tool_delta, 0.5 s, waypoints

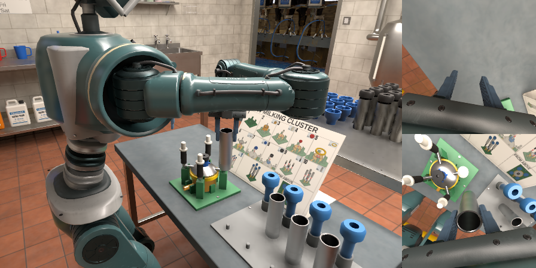R 81 352 782, 0 100 0, 99 0 -11, 42. L -157 467 1154, 0 100 0, 100 0 -9, 46. Base. Camera 601, 0 40 92, 100 -1 0

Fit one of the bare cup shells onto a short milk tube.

R613438441500500500490 L500500500 B500500500
